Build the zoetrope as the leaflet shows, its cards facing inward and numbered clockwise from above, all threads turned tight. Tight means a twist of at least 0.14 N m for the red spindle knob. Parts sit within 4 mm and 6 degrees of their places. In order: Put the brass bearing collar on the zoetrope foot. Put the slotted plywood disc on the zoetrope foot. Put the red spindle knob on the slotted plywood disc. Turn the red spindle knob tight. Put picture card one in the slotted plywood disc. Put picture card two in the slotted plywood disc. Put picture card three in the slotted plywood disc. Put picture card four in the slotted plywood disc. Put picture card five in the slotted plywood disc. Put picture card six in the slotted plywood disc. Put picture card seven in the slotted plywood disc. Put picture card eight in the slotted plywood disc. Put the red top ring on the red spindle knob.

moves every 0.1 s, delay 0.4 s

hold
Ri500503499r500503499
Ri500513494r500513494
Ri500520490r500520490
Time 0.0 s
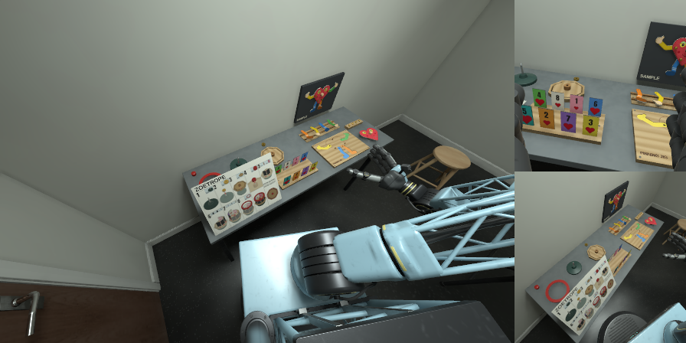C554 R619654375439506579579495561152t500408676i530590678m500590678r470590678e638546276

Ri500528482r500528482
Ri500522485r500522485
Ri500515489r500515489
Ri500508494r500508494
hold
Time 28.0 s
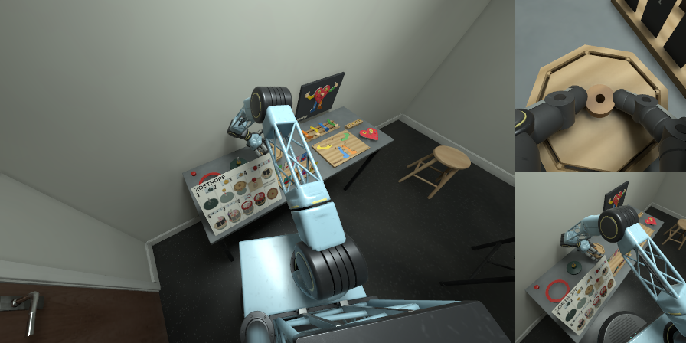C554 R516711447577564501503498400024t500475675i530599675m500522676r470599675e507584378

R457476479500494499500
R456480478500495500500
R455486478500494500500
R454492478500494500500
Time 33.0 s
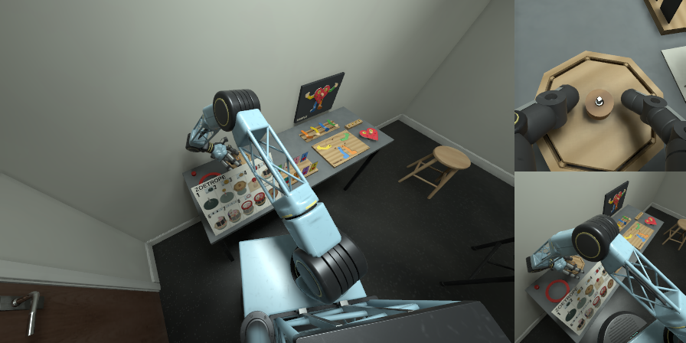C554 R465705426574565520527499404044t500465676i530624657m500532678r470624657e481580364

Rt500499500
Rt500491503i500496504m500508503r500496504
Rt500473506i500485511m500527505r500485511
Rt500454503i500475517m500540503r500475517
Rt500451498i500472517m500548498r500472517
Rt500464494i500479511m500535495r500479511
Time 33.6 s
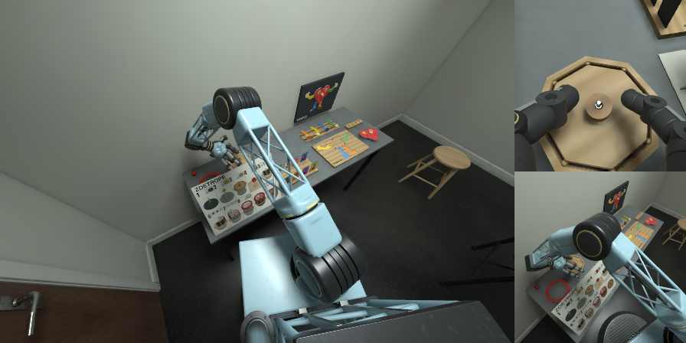C554 R465703426574564520527499404044t500465676i530624657m500532678r470624657e482578364

Rt500481495
Rt500491496
hold
R499500499500501500500t500499499i500498500m500499500r500498500
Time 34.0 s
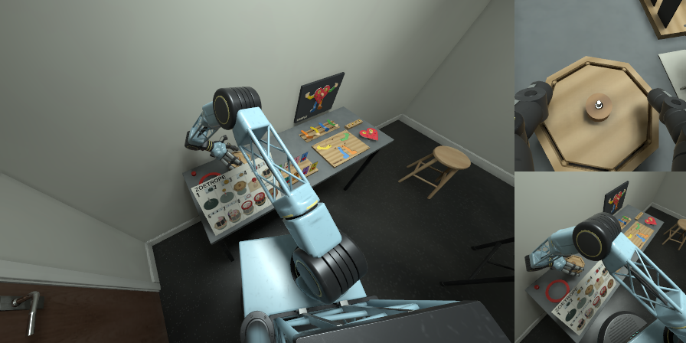C554 R465703426574564520527499404104t500436682i530607670m500563683r470607670e482578364

R492499493t500503499i500494500m500495500r500494500
R482498485499503502500t500507500i500491500m500492500r500491500
R473497478499508505500t500510500i500490500m500490500r500490500
R469498476499513508500t500511500i500490500m500490500r500490500
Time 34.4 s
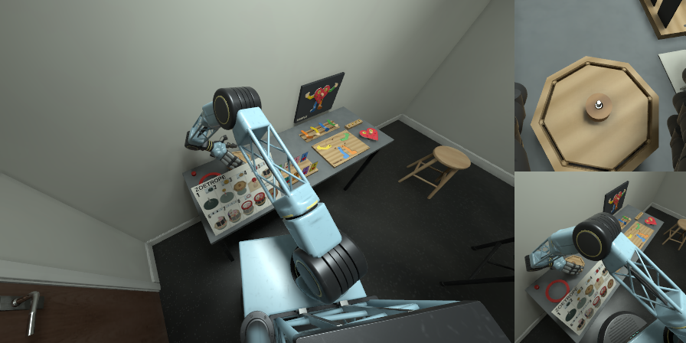C554 R465703426574564520527499404152t500410677i530591678m500590678r470591678e482578364

R470499478498516510500t500509500i500490500m500489500r500490500e503504504
R473500481498518512500t500507500i500489500m500490500r500489500
R475500483500519513500t500506500i500489500m500490500r500489500
R474501484501519513500t500506500i500489500m500490500r500489500
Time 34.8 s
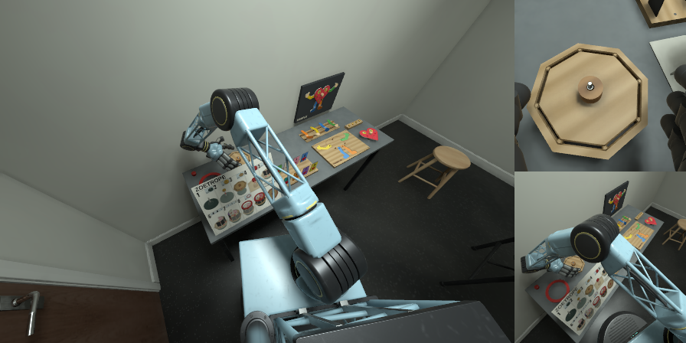C554 R459702421573567515522499402143t500415676i530581678m500581679r470581678e480578363

R473501485501519513500t500507500i500489500m500490500r500489500
R473503487502520514500t500508500i500489500m500490500r500489500
R472503489503520513500t500508500i500489500m500489500r500489500
R471503491504519513500t500509500i500488500m500489500r500488500
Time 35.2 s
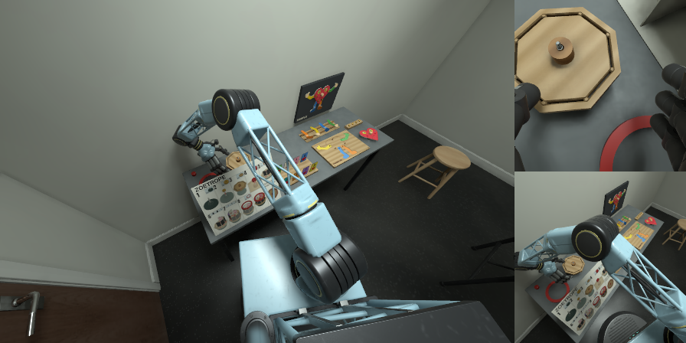C554 R446703412563578498498499400120t500425677i530569678m500569679r470569678e481579364

R469505494504519513500t500510500i500488500m500489500r500488500
R469505496505519513500t500510500i500488500m500489500r500488500
R469506498506519512500t500510500i500488500m500489500r500488500
R468506499507519511500t500510500i500488500m500488500r500488500
